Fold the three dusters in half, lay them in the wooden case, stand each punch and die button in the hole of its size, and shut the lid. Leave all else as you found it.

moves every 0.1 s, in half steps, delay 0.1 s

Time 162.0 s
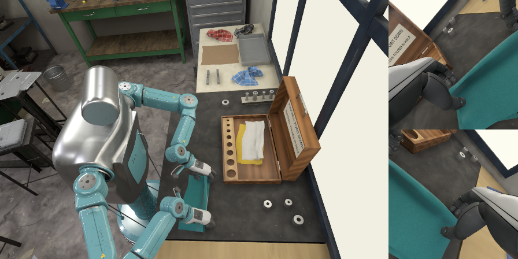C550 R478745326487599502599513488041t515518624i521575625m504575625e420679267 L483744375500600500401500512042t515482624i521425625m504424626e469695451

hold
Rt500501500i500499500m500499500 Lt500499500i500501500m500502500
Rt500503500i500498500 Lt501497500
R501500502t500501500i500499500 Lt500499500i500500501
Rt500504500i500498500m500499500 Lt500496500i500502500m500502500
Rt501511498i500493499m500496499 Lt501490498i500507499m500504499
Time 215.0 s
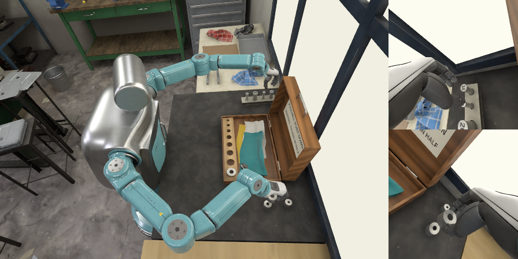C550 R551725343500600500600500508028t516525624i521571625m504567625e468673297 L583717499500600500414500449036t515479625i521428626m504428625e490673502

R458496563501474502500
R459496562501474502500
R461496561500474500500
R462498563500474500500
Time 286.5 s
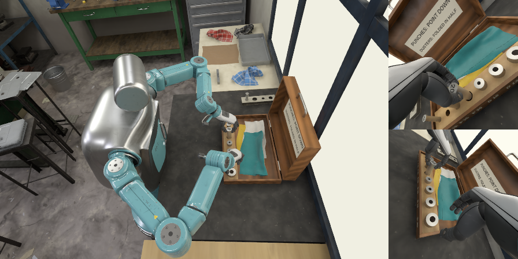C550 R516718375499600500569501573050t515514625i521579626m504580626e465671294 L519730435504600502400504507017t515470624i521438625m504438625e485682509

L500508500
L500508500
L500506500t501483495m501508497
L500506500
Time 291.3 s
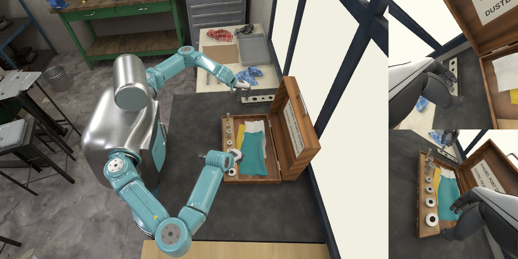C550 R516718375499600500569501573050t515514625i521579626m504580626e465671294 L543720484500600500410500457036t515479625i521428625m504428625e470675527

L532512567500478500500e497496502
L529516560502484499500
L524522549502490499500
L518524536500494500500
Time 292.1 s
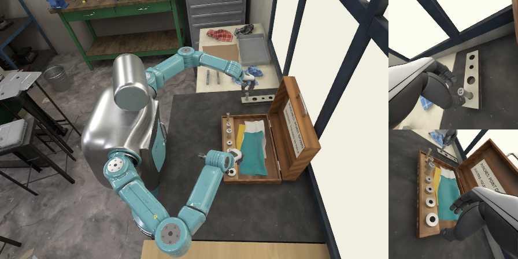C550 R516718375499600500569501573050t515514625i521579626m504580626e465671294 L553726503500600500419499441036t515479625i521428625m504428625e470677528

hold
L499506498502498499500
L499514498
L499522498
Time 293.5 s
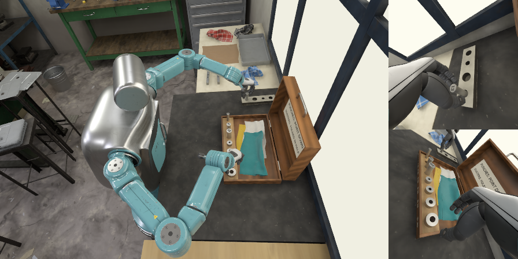C550 R516718375499600500569501573050t515514625i521579626m504580626e465671294 L553734503501600500420501441036t515479625i521428625m504428625e470680527

Lt500494500i500504500m500505500
Lt500494500i500504500m500505500
Lt500495500i500504500m500505500
Lt500495500i500504500m500505500
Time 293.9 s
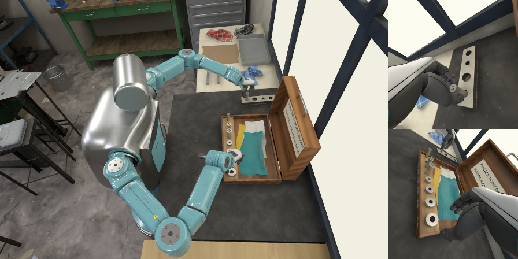C550 R516718375499600500569501573050t515514625i521579626m504580626e465671294 L553734503501600500420501441023t515472625i521433625m504434625e470680527

Lt500495500i500505500m500505500
Lt500495500i500505500m500505500
Lt500494500i500505500m500505500
Lt499499499i500505500m499500500
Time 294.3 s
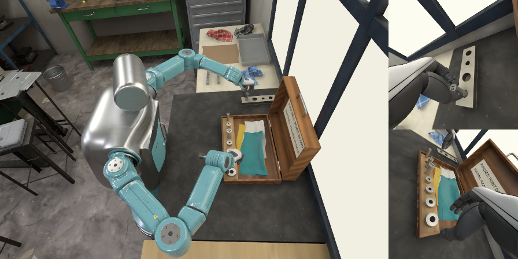C550 R516718375499600500569501573050t515514625i521579626m504580626e465671294 L553734503501600500420501441012t516466625i521438625m504440625e470680527

Lt500496498i500502499m500501499
Lt500490496i500505498m500503498
Lt501486496i500505498m500504498
Li500506498
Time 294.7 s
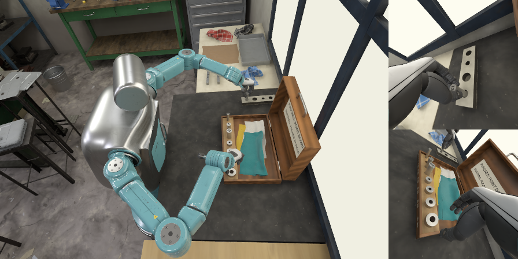C550 R516718375499600500569501573050t515514625i521579626m504580626e465671294 L553734503501600500420501441009t515465624i521440625m504441625e470680527

Lt501489497
Lm501505498
hold
hold
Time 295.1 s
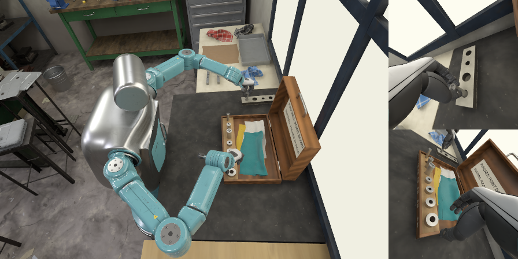C550 R516718375499600500569501573050t515514625i521579626m504580626e465671294 L553734503501600500420501441007t516463624i522440625m504441625e470680527

L500496500
L500492500
L500488500
L500484500
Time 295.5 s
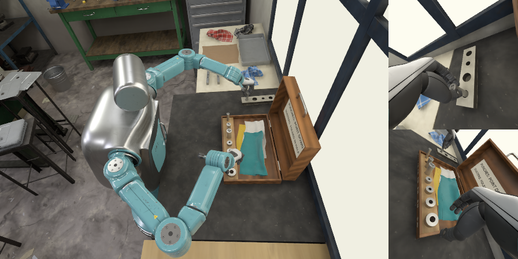C550 R516718375499600500569501573050t515514625i521579626m504580626e465671294 L553733503501600500420501441007t516463624i522440625m504441625e470679527

L500478500
L500472500i499507498
L500468500t501488496i499508497m500506498
L500462500t501486495i499509496
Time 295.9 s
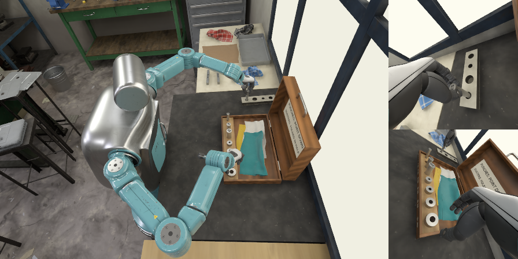C550 R516718375499600500569501573050t515514625i521579626m504580626e465671294 L553728503501600500420501441007t516463624i522440625m504441625e470678528

L500458500e503480501
L499460498t501485495i499509497m501506497e503478501
L498466494500502500500
L496472486501504502500
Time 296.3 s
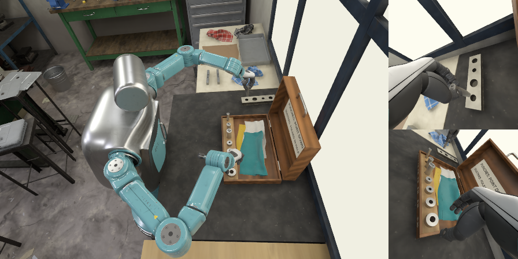C550 R516718375499600500569501573050t515514625i521579626m504580626e465671294 L552720503501600500419501441007t516463624i522441625m504441625e470674528

L492472477501508502500
L487472465499512503500
L482480457498518501500
L479486449500522500500
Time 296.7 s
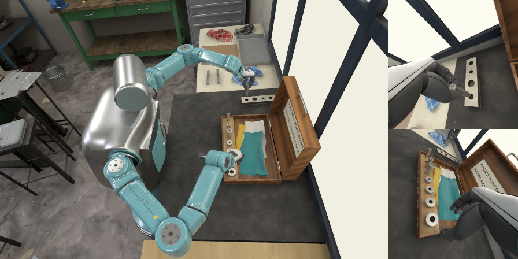C550 R516718375499600500569501573050t515514625i521579626m504580626e465671294 L550714497500600500415500447007t516463624i521441625m504441625e470673528

L476492444500524500500
L475496443500526500500
L472498442500526500500
L471498440498526501500
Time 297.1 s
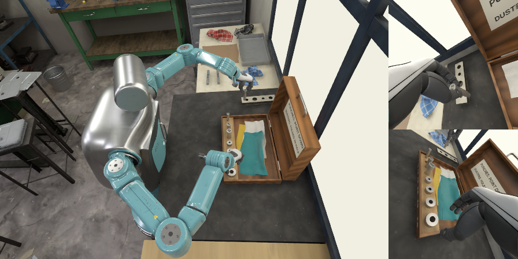C550 R516718375499600500569501573050t515514625i521579626m504580626e465671294 L545713485500600501407500463007t516463624i521441625m504441625e470672528

L468498437498524501500e503494498
L467502435500524500500
L468504433500522500500
L466506434498522501500
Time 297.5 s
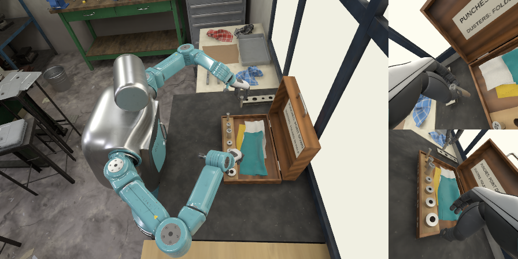C550 R516718375499600500569501573050t515514625i521579626m504580626e465671294 L538713472500600500402500480007t516463624i521441625m504441625e471672527

L462508439498522501500
L459512448500522500500
L453524457500522500500
L449536466500520500500
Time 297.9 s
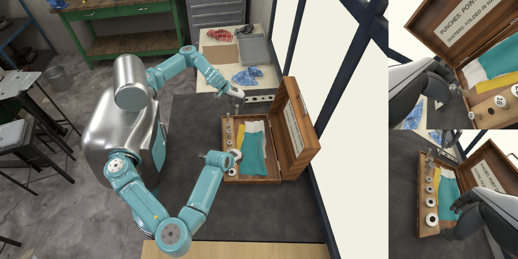C550 R516718375499600500569501573050t515514625i521579626m504580626e465671294 L530715460500600500400500496007t516463624i521441625m504441625e473673525

L455540479498514501500
L465540490498510501500
L475534498e490508507
L483526499500502500500
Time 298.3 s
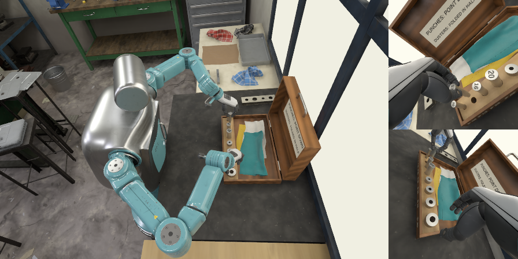C550 R516718375499600500569501573050t515514625i521579626m504580626e465671294 L521724456500600500400500506007t516463624i521441625m504441625e471677526

L492512498500502500500
hold
hold
hold
L498500501502500496500
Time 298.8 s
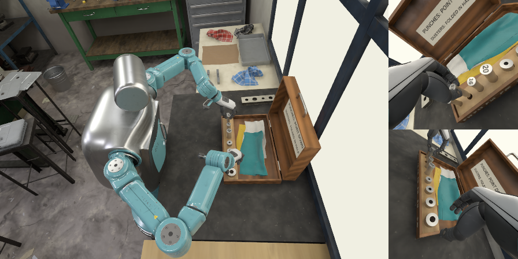C550 R516718375499600500569501573050t515514625i521579626m504580626e465671294 L520726456500600500400500507007t516463624i521441625m504441625e470678527

L495502503505500492500
hold
L497502499
L500504500502500499500
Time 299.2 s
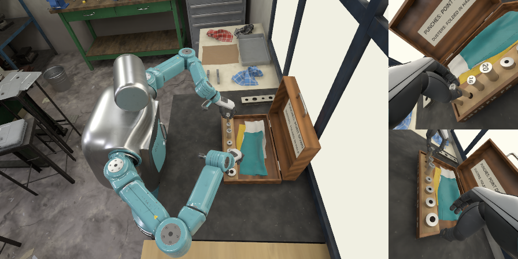C550 R516718375499600500569501573050t515514625i521579626m504580626e465671294 L519727456503600502400503507007t516463624i521441625m504441625e470678527

L500508500
L500508500t502486495m500507497
L500508500
L500508500
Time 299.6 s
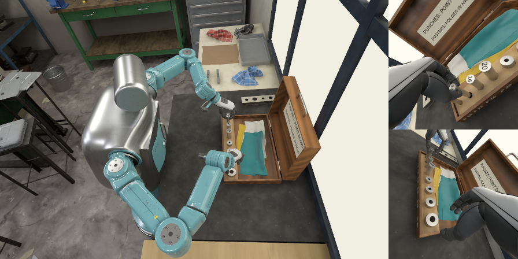C550 R516718375499600500569501573050t515514625i521579626m504580626e465671294 L519728456504600503400504507007t516463624i521441625m504441625e470679527

L500508500
L500508500
L500508500
L500508500
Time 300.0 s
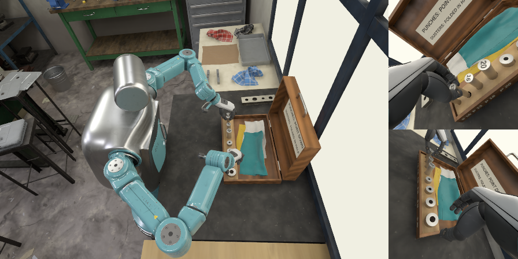C550 R516718375499600500569501573050t515514625i521579626m504580626e465671294 L519730456504600502400504507007t517463624i521441625m504442625e470680527

L500508500
L500508500
L500508500
L500508500
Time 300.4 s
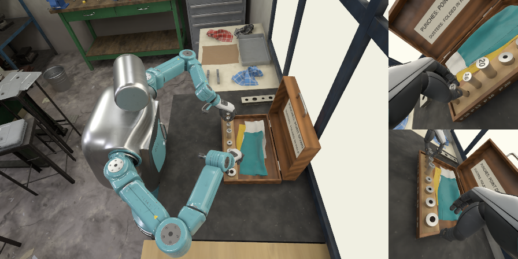C550 R516718375499600500569501573050t515514625i521579626m504580626e465671294 L519732456504600502400504507007t517463624i521441625m504442625e470681527

L500508500t500486495
hold
hold
hold
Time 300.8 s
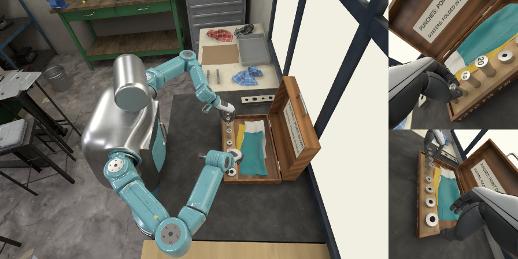C550 R516718375499600500569501573050t515514625i521579626m504580626e465671294 L519733456504600502400504507007t517463624i521441625m504442625e470681527

L500502500t500493498i499505499m500503499
Lt501500500i500501500m500501500
Lt500501500i500499500m500499500
Lt500501500i500498500m500498500
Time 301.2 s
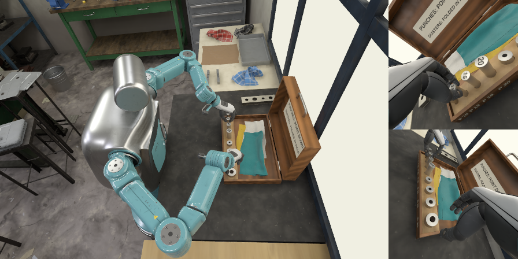C550 R516718375499600500569501573050t515514625i521579626m504580626e465671294 L519733456504600502400504507009t517464625i521440625m504442625e470681527

Lt500502500i500498500m500497500
Lt500503500i500497500m500497500
Lt499510500i500491500m500491500
hold
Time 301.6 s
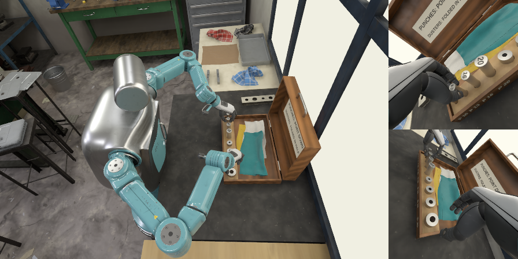C550 R516718375499600500569501573050t515514625i521579626m504580626e465671294 L519733456504600503400504507015t517467625i521437625m504438625e470682527

Lt499507500i500495500
Li499500500
Li500501500
hold
L500498500
L500494500
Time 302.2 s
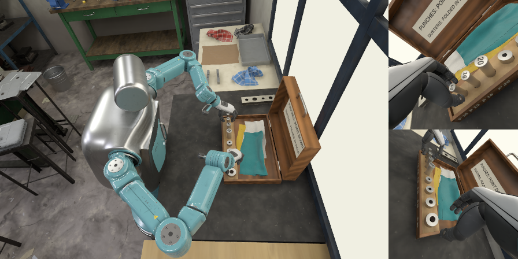C550 R516718375499600500569501573050t515514625i521579626m504580626e465671294 L519733456504600502400504507030t516476625i521431625m504431625e470682527

L500486500
L500476500
L500464500
L500454500
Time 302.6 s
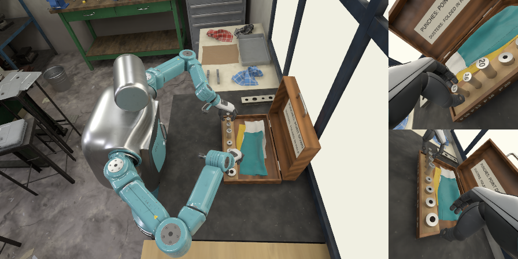C550 R516718375499600500569501573050t515514625i521579626m504580626e465671294 L519731456504600502400504507030t516476625i521431625m504431625e470680527

L503448498
L508446495e510470493
L510456493
L505478497
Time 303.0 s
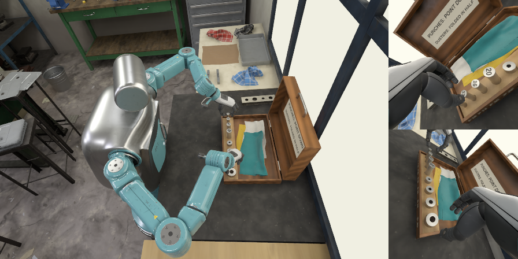C550 R516718375499600500569501573050t515514625i521579626m504580626e465671294 L520720456504600502400504507030t516476625i521431625m504431625e471676527

hold
hold
R498498497500502500500t500501500i500499500m500499500 L505490497499500498500
R496498491 L512480492
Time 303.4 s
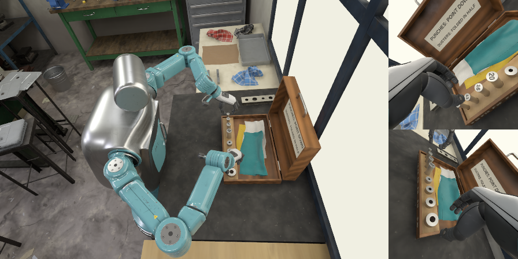C550 R516718375499600500569501573050t515514625i521579626m504580626e465671294 L521717455504600502400504507030t516476625i521431625m504431625e472674526

R494498483500502500500 L521466489499500496500
R490498478500504500500 L528456484498500494500
R489496472 L534446478497500492500
R488496470500504500500 L537440476497500492500
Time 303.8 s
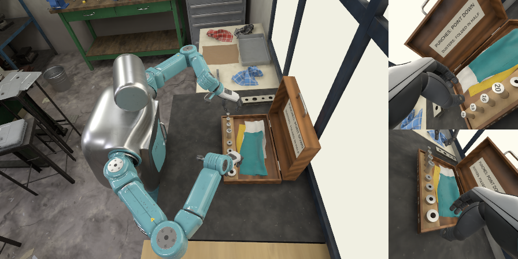C550 R514717372500600500570501571048t515515625i521578626m504579626e462671291 L526709452507600501400507507030t516476625i521431625m504431625e474672524

R486496468500506500500 L540438474499500491500
R486496468 L542440473498500489500e525472469
R486496468500504500500 L544442472496500491500e522470471
R488494470500504500500 L544444472497500492500
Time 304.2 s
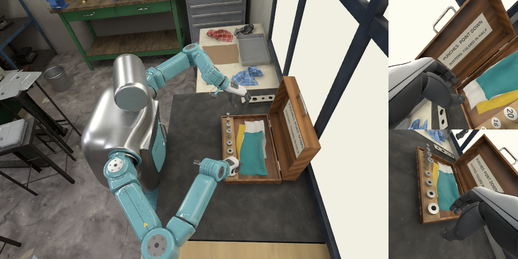C550 R511716365500600500573500569048t515515625i521578626m504579626e456671287 L534697447514599500401514506030t516476625i521431625m504431625e480667518

R488494470500506500500 L544442472499500491500
R486496468 L544444469500500488500
R488496467500504500500 L545442466500500488500
R488496467500504500500 L544442464498500489500
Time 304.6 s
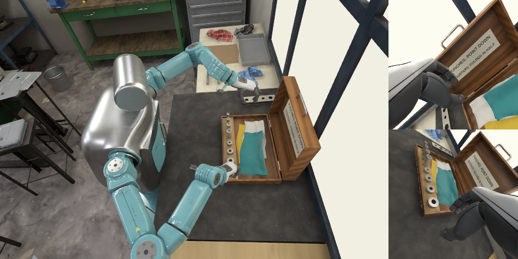C550 R509715358500600500575500566048t515515625i521578626m504579626e450670283 L544684440520598499402520506030t516476625i521431625m504431625e485662510

R486496468500504500500 L545442463498498489500
R486496468500504500500 L546444465500498488500
R486496468500504500500 L548446464500500488500
R488496470500504500500 L550450463500500488500
